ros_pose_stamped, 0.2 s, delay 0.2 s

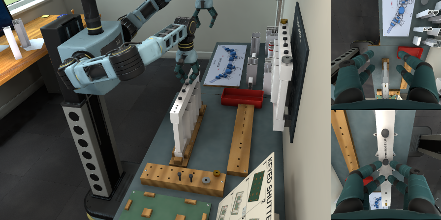R 441 -9 254, -1 0 -100, -100 -1 1, 15, tips 18 -16 131, 19 16 131, -19 11 129, -19 -9 129. L 438 384 350, 1 0 -100, 100 1 1, 50, tips 18 33 131, 19 -33 131, -19 -33 131, -19 33 131. Base. Camera 733 -1052 834, -30 77 -56, 95 30 -10
right_pose: {position: {x: 0.4408, y: -0.0091, z: 0.2539}, orientation: {x: 0.711, y: -0.703, z: -0.005, w: 0.003}}
right_gripper: {position: 0.0150}
right_thumb: {thumb_x: 0.0184, thumb_y: -0.0155, thumb_z: 0.1307}
right_index: {index_x: 0.0186, index_y: 0.0157, index_z: 0.1310}
right_middle: {middle_x: -0.0186, middle_y: 0.0115, middle_z: 0.1287}
right_ring: {ring_x: -0.0186, ring_y: -0.0089, ring_z: 0.1287}
left_pose: {position: {x: 0.4377, y: 0.3845, z: 0.3497}, orientation: {x: 0.705, y: 0.710, z: 0.001, w: 0.003}}
left_gripper: {position: 0.0496}
left_thumb: {thumb_x: 0.0185, thumb_y: 0.0328, thumb_z: 0.1306}
left_index: {index_x: 0.0186, index_y: -0.0330, index_z: 0.1314}
left_middle: {middle_x: -0.0186, middle_y: -0.0333, middle_z: 0.1312}
left_ring: {ring_x: -0.0186, ring_y: 0.0328, ring_z: 0.1306}
base: {forward: 0.0000, left: 0.0000, turn_left: 0.000}

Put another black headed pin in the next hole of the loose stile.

right_pose: {position: {x: 0.4432, y: -0.0629, z: 0.2781}, orientation: {x: 0.711, y: -0.703, z: -0.005, w: 0.003}}
right_gripper: {position: 0.0249}
right_thumb: {thumb_x: 0.0184, thumb_y: -0.0206, thumb_z: 0.1306}
right_index: {index_x: 0.0186, index_y: 0.0211, index_z: 0.1310}
right_middle: {middle_x: -0.0186, middle_y: 0.0191, middle_z: 0.1308}
right_ring: {ring_x: -0.0186, ring_y: -0.0196, ring_z: 0.1307}
left_pose: {position: {x: 0.4378, y: 0.3847, z: 0.3496}, orientation: {x: 0.705, y: 0.710, z: 0.001, w: 0.003}}
left_gripper: {position: 0.0495}
left_thumb: {thumb_x: 0.0185, thumb_y: 0.0331, thumb_z: 0.1301}
left_index: {index_x: 0.0186, index_y: -0.0329, index_z: 0.1315}
left_middle: {middle_x: -0.0186, middle_y: -0.0333, middle_z: 0.1313}
left_ring: {ring_x: -0.0186, ring_y: 0.0327, ring_z: 0.1306}
base: {forward: 0.0001, left: 0.0000, turn_left: 0.000}
